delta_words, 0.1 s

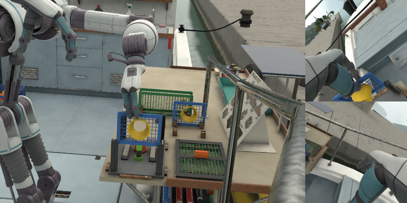R -264 242 1043, 0 100 0, 97 0 -25, 119, tips 21 -14 152, 30 130 154, 6 130 155. L -40 523 1352, 15 99 -5, 4 4 100, 0, tips 21 -47 153, 30 -67 155, 6 -68 155. Base. Camera 1659, 2 33 94, 100 -6 0

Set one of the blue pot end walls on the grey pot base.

R right 0 L down 28 near 1 tipaway 0 close 1t502481493i499515494m501508496 B500500500
